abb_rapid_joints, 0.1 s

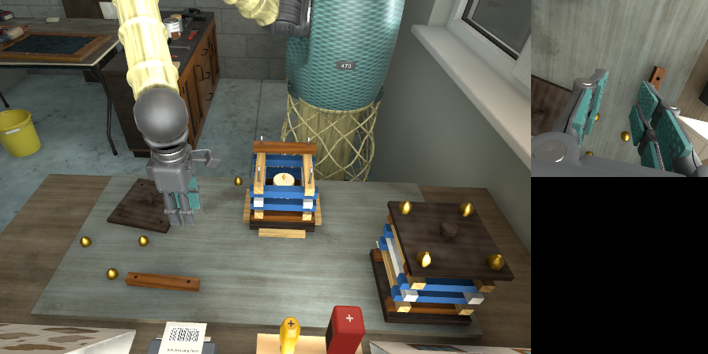R joints 131 38 29 90 -54 -62 -67, 814 -369 1001, 0 0 -100, 100 3 0, 38. Torso joints 642. Base. Camera 1260 -151 1514, -74 -8 -67, -11 99 0
MoveAbsJ [130.8,38.0,28.7,89.9,-54.0,-61.9,-66.6], vmax, fine, tool0;
g_MoveTo 38.3;
Set_torso [642.0];
Set_base [0.0,0.0,0.0];

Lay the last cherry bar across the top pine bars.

MoveAbsJ [125.3,37.6,30.2,82.1,-53.9,-62.4,-71.0], vmax, fine, tool0;
Set_base [0.2,0.0,0.0];
